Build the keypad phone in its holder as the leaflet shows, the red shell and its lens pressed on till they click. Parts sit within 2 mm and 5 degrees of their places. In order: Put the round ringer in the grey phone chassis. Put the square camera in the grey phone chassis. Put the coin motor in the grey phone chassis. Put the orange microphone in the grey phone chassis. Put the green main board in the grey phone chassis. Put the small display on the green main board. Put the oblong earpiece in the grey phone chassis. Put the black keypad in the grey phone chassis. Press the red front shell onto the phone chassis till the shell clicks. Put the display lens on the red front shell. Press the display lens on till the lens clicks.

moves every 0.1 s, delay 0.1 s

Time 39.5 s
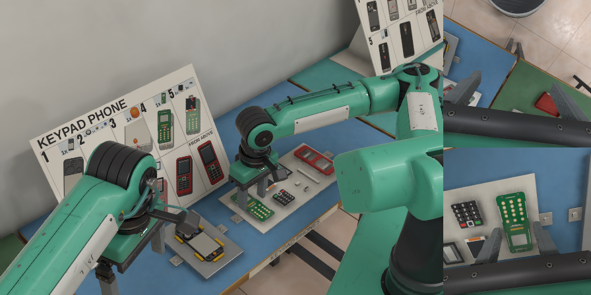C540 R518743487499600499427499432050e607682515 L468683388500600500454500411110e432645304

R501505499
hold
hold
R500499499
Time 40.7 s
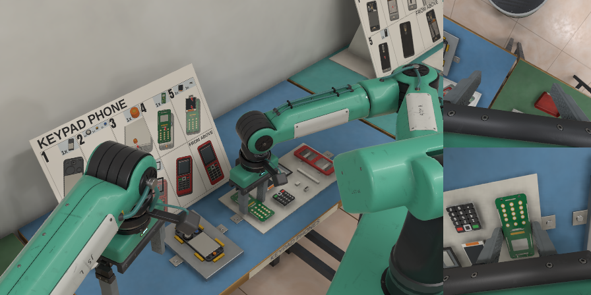C540 R518745487499600499427499432044e607683515 L468683388500600500454500411110e432645304

R500498499500499500497
hold
R501499499500500500500
R501497499
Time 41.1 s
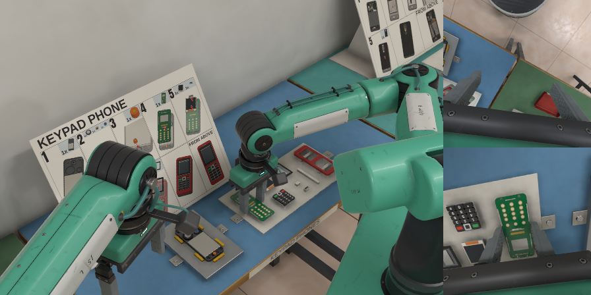C540 R518745487499600500427499431043e607683515 L468683388500600500454500411110e432645304

R500494499
R497489496
R493485492e489495503
R484482484e475498504
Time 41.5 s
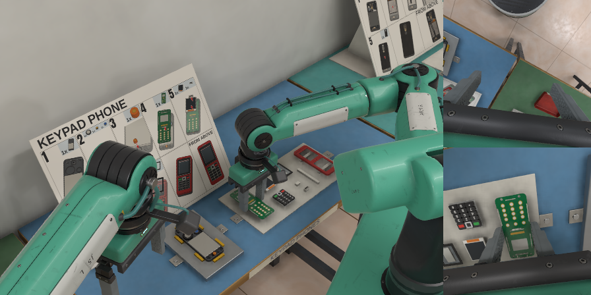C540 R518742486499600500427499431043e606682515 L468683388500600500454500411110e432645304

R474481475e462500506
R467486467
R465492466
R465497465
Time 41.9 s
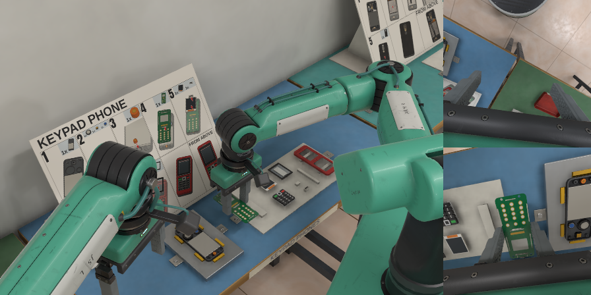C540 R505736474499600500427499431043e587682517 L468683388500600500454500411110e432645304

R466502465
R469505468
R474508474
R481508481
